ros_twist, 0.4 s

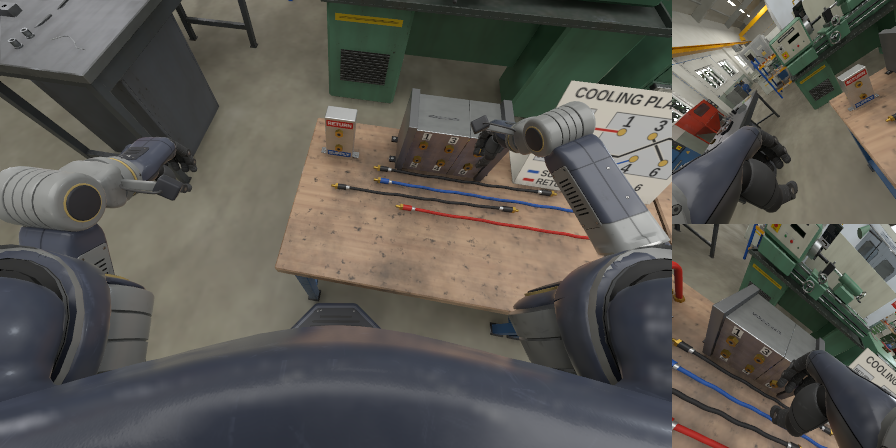R 507 -363 1062, 0 0 -100, 97 -23 0, 26, tips 15 26 124, 21 67 125, 4 67 125, -13 68 122, -27 69 110. L 384 299 1152, 21 -1 -98, -98 0 -21, 25, tips 15 -27 124, 21 -67 125, 5 -67 125, -12 -68 121, -27 -70 109. Base. Head 0 66. Camera 92 1 1576, 41 0 -91, 0 -100 0

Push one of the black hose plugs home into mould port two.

right_twist: {linear: {x: 0.000, y: 0.000, z: 0.000}, angular: {x: 0.00, y: 0.00, z: 0.00}}
right_gripper: {position: 0.026}
right_thumb: {thumb_x: 0.000, thumb_y: 0.000, thumb_z: 0.000}
right_index: {index_x: 0.000, index_y: 0.000, index_z: 0.000}
right_middle: {middle_x: 0.000, middle_y: 0.000, middle_z: 0.000}
right_ring: {ring_x: 0.000, ring_y: 0.000, ring_z: 0.000}
right_little: {little_x: 0.000, little_y: 0.000, little_z: 0.000}
left_twist: {linear: {x: 0.000, y: 0.001, z: 0.000}, angular: {x: 0.00, y: 0.00, z: 0.00}}
left_gripper: {position: 0.026}
left_thumb: {thumb_x: 0.000, thumb_y: 0.000, thumb_z: 0.000}
left_index: {index_x: 0.000, index_y: 0.000, index_z: 0.000}
left_middle: {middle_x: 0.000, middle_y: 0.000, middle_z: 0.000}
left_ring: {ring_x: 0.000, ring_y: 0.000, ring_z: 0.000}
left_little: {little_x: 0.000, little_y: 0.000, little_z: 0.000}
cmd_vel: {linear: {x: -0.043, y: 0.245}, angular: {z: 0.079}}
head: {pan: 0.00, tilt: 0.00}
